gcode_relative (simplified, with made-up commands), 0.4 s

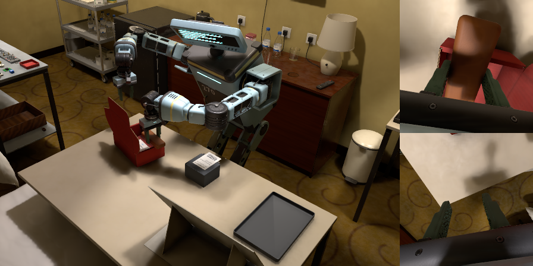R 456 -318 182, 1 0 -100, 100 -10 1, 50. L 524 5 113, -1 -1 -100, 100 -8 -1, 49. Base. Camera 1343 1193 1109, -57 -60 -56, -74 67 3

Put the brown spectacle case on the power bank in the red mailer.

T2 G91 G1 X0.0 Y0.0 Z0.0 A0.0 B0.0 C0.0 S39.4
M100 (base) 6.5 -58.5 0.0
